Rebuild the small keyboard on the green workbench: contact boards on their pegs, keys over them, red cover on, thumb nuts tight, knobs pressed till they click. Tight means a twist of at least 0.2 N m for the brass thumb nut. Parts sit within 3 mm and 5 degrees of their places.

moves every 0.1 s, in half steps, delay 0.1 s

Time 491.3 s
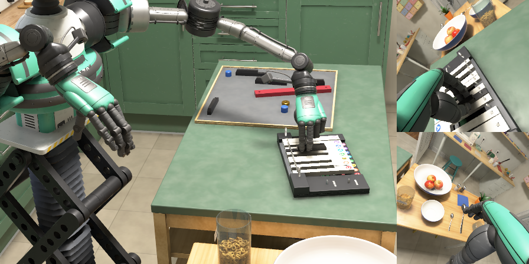C527 R447643526500600500589500455096t515488623i521606624m504606625r487607622l472604602e346625527 L561716646503600496497504600006t515463624i523442625m506442625r490458556l478458551e496644715

Lt500501500i500501500m500501500
Li500499500m500499500
Lt500501500i499498500m500498500
Lt500501500i500497500m500497500
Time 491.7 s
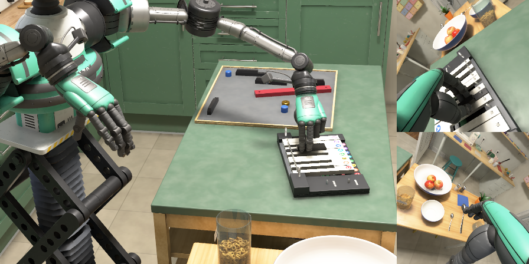C527 R447643526500600500589500455096t515488623i521606624m504606625r487607622l472604602e346625527 L561716646503600496497504600009t515466624i524441626m506441626r490458556l478458551e496644715

hold
Li500499500
Lt500501500r500502503l500501501
Lt500501500r500502506l501502505
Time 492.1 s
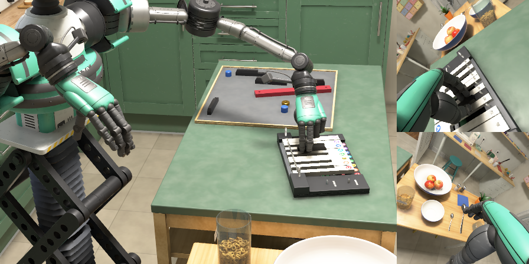C527 R447643526500600500589500455096t515488623i521606624m504606625r487607622l472604602e346625527 L561716646503600496497504600012t515466624i523439626m507439626r490458556l478458551e496644715

L500498500r500501505l500502504
Lt500501500r500500503l501501506
Lr500500502
Li501500500r500500502l501501504
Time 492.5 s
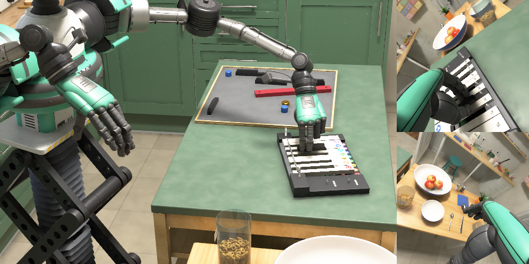C527 R447643526500600500589500455096t515488623i521606624m504606625r487607622l472604602e346625527 L561715646503600496497504600013t515467624i523439626m507439626r490459562l478460556e496644715

Lr500500502l500500502
Lr500500502
L500488500r500500502l500500501
L500470502r500500502
L498456518500490500500t500503500i500497500m500497500
